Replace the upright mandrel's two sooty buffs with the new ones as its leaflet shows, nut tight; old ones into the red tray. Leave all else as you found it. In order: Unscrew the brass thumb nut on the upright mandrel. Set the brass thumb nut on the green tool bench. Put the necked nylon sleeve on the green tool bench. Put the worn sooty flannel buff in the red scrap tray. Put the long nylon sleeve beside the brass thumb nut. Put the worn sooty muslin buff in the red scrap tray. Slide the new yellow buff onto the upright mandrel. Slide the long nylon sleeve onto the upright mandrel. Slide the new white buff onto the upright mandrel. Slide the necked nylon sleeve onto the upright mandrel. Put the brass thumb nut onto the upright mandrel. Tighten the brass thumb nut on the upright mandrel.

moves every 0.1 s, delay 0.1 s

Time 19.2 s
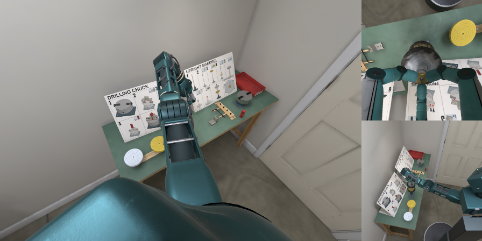C552 R502641385500600500401500515018t500483635i515508635m485509636e495586322 E546552

R500501500500485500500t500511493i483491487m518490486
R500501500500470500500t500511492i482490486m519489485
R500501500500459500500
R500501500500451500500t500512492i481490485m520489484
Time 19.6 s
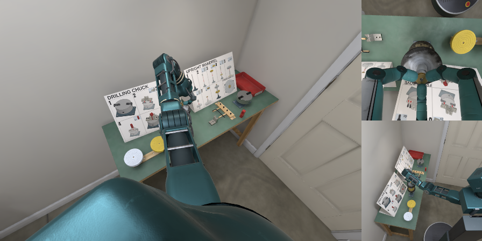C552 R502641385500600500402500479018t500483635i515508635m485509636e496598318 E546552

R500501500500447500500
R500501499500445500500t500513491i480489484m521488483
R500501499500445500500i479489483m522488482
R500501499500445500500i480489483m521488482
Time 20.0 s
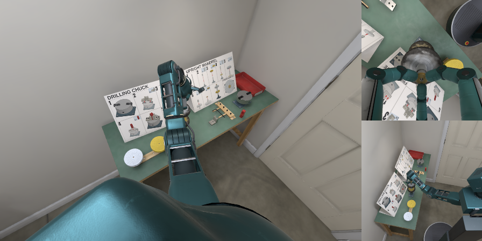C552 R502641385500600499444499417018t500483635i515508636m485509636e500611311 E546552

R500501499501459500500t500507496i489494493m511494493
R500501499501480500500t500499500i499500500m501500500
R500501499500508500500i501500500m499500500
R499502499499533501500t500498500i502501500m498501500
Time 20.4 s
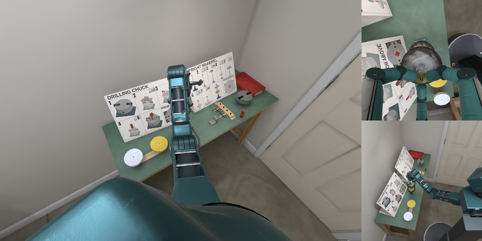C552 R502640385500600500472500404019t500482635i515508636m484509636e503614310 E546552

R499502500500549500500t500498500i503501500m498501500
R500501500500554500500t500497500i503502500m497502500
R499500500500554499500t500497500i503502500
R500499501500554499500t500499501i500500501m500500501
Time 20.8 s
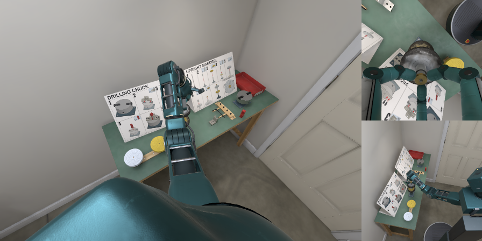C552 R502641384499600500415499448026t500478635i518510636m481511636e497606314 E546552

R500499501500550499500t500505501i497498501m504498500
R500499501500545500500
R500499500500535500500t500505500i496497500m505497500
R500499499500520500500t500502498i496498497m504498497
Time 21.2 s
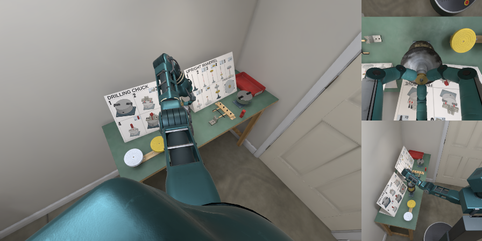C552 R502641385500600500400500509020t500482637i516509637m484509637e495588321 E546552

R500500499500501500500t500512491i483490486m516491487
R500500500500481500500t500520483i474485473m526485473
R500499500500466500500t500523480i471484468m529483468
R500499500501456500500t500522482i472484470m528484470
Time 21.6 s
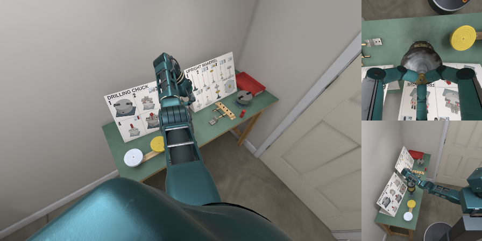C552 R502641385500600499401500490016t500484635i514508635m486508635e496595319 E546552

R500499499501450500500
R500498499500447500500t500521483i473484471m527484472
R500499499500446500500t500520484i473485473m527485473
R500499499500446500500
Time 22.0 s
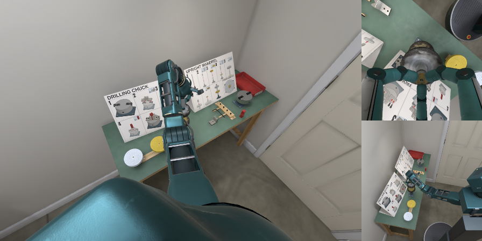C552 R502641384500600499434499425016t500484635i514508635m486508635e499610311 E546552

R500498499501448500500t500516488i478487480m522487480
R500498499501465500500t500506496i490494494m510494494
R500499499500488500500t500499500i499500500m501500500
R500499499500517500500i501500500m499500500
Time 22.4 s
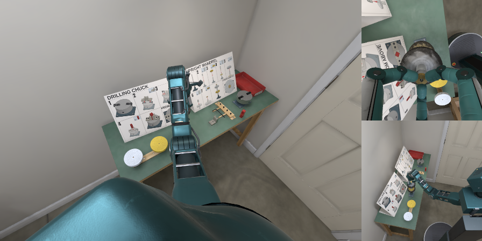C552 R502641385500600500477500403017t500483636i514508636m485508636e503614309 E546552

R500500500500540501500t500499499i501501499m499500499
R500501500500551501500t500499499i501501499m499501499
R500501500499554500500t500496499i504502499m497502499
R500500500499554499500t500495500i505503500m496502500
